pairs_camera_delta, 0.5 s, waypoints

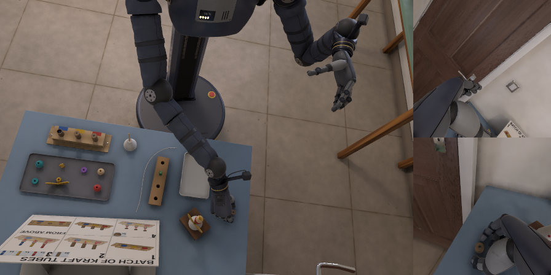R 95 273 1196, 33 41 85, -11 91 -39, 19, tips 15 23 124, 15 71 125, 7 44 74, -10 40 66, -22 39 60. L 330 -136 912, -80 55 -23, -59 -79 16, 96, tips 15 12 123, 21 -106 124, 4 -106 125, -13 -107 122, -28 -104 102. Camera 1194, 17 -37 -92

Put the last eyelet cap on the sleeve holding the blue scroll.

R: position x=+0 y=+0 z=+1 grip=-12 thumb thumb_x=-1 thumb_y=+8 thumb_z=+0 index index_x=+0 index_y=-10 index_z=+0 middle middle_x=+0 middle_y=+0 middle_z=+0 ring ring_x=+0 ring_y=+0 ring_z=+0 little little_x=+0 little_y=+0 little_z=+0 | L: position x=+0 y=+0 z=+0
